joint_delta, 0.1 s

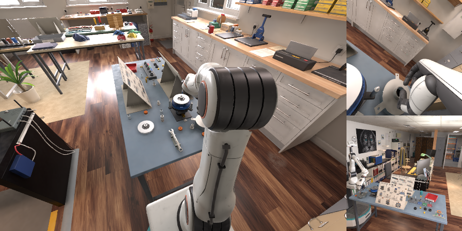R joints 21 8 115 -62 59 80, 510 -297 98, 0 -1 -100, 4 -100 1, 5, tips 24 47 155, 25 86 156, 9 61 105, -14 57 94, -31 56 85. Torso joints 460. Base. Head -22 45. Camera 17 125 689, 66 -27 -71, -37 -93 0

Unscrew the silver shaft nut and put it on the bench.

R479489470518518438501t500500500i500500500m500500500r500500500l500500500 B500500500
